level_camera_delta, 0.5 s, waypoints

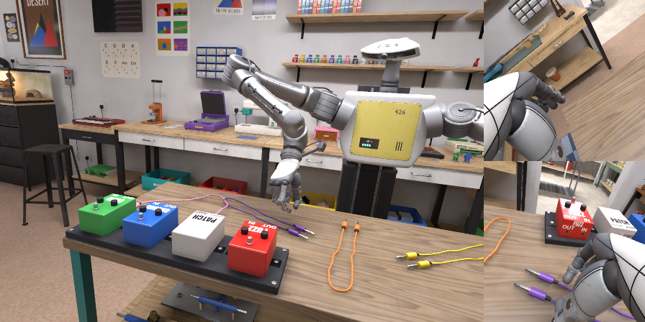R 161 331 716, 23 95 -22, -67 -1 -74, 12, tips 16 31 123, 18 71 124, 7 47 80, -11 44 71. L 769 95 507, 0 100 0, 32 0 95, 104, tips 9 10 133, 25 -112 135, 6 -113 135, -11 -113 131. Base. Camera 382, 1 26 96, 100 -5 0

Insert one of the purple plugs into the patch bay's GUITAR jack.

R525537481500495500501t500500500m500500499r500500500 L500500500500500500500 B500500500
